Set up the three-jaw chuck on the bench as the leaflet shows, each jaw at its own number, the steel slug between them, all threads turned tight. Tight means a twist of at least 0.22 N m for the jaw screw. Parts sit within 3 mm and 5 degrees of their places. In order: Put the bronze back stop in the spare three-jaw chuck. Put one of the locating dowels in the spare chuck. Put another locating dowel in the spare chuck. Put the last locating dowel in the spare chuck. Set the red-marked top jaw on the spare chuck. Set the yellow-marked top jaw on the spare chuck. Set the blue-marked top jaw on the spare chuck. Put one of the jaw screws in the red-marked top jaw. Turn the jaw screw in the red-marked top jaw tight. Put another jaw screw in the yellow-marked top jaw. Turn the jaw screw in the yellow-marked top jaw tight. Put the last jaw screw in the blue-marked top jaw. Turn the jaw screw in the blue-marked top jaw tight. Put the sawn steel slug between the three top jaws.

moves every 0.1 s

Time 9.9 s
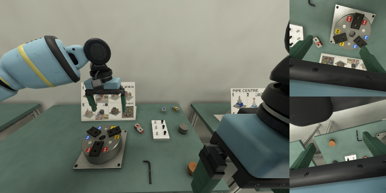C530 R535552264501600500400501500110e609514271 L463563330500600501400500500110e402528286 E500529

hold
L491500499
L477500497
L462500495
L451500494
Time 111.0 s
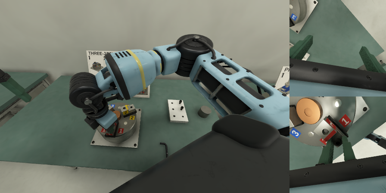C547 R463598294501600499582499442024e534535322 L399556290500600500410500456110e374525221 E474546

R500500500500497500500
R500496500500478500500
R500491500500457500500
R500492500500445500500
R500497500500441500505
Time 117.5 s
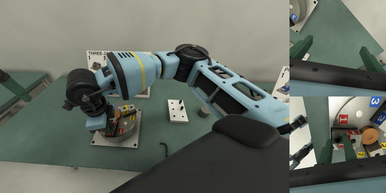C547 R463596294501600500472500596025e534541323 L399556290500600500410500456110e374525221 E474546

R500500500500444500500
R500500500500444500500
R500500500500445500500
R500505500500445500500
R500510500500445500500
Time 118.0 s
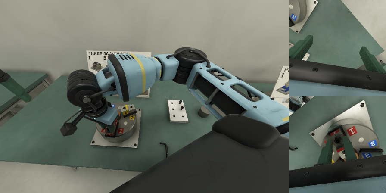C547 R463597294500600500403500525025e534544323 L399556290500600500410500456110e374525221 E474546

R500509500500463499500
R500504500500485500475
R499500500500497500500
hold
hold
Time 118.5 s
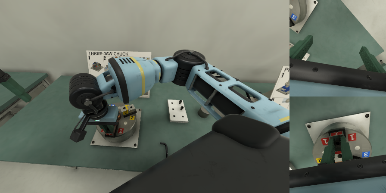C547 R463599294501600500400501501015e533545323 L399556290500600500410500456110e374525221 E474546

R500499500500502500500e500496500
R500500500500520500500e500495500
R500500500500543500500
R500500500500556500500
R500500500500559500500
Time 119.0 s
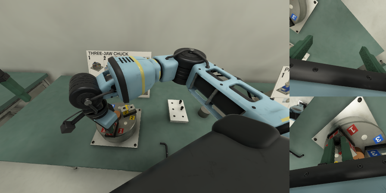C547 R463599294501600500421501561015e533544323 L399556290500600500410500456110e374525221 E474546

R500500500500560500500
R500500500500560500500e501496500
R500500500501560500500
R500500500501560500500
R500500500500560500500
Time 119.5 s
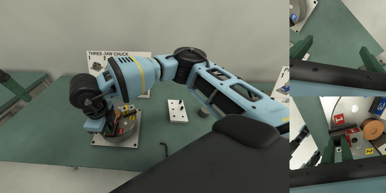C547 R463599294501600499509500600015e533543323 L399557291500600500410500456110e374525221 E474546

R500500500500559500500
R500500500501559500500e500495500
R500500500501560500500
R500500500501560500500
R500500500500558500500
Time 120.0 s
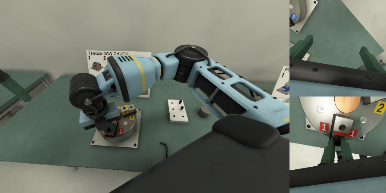C547 R463599294501600500596499527015e534542323 L399556290500600500410500456110e374525221 E474546

R500500500500540500500
R500499500500517500500
hold
hold
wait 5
R500498500500500500510
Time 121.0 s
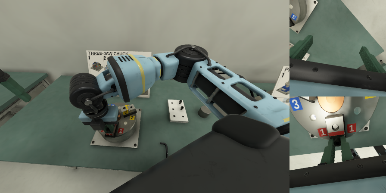C547 R463599294501600499600499502015e534542323 L399556290500600500410500456110e374525221 E474546

R500498500500500500505
hold
hold
R500498500
R500493500
R500490500500491500500
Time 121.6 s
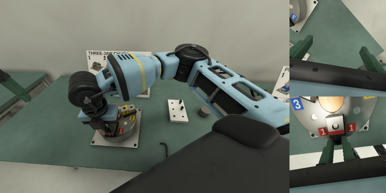C547 R463598294501600499600499502020e534541323 L399556290500600500410500456110e374525221 E474546

R500493500500468500500
R500497500500449500500e500499500
R500500500500441500500
R500500500500440500505
R500500500500441500500
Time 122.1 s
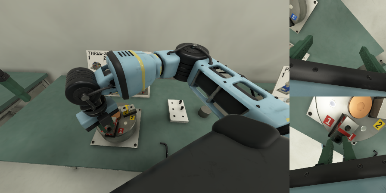C547 R463595294501600500563500577025e534541323 L399556290500600500410500456110e374525221 E474546

R500500500500441500500
R500500499500440500500
R499500499500440500500
R500500500500440500500
R500500501500440500500e500501500
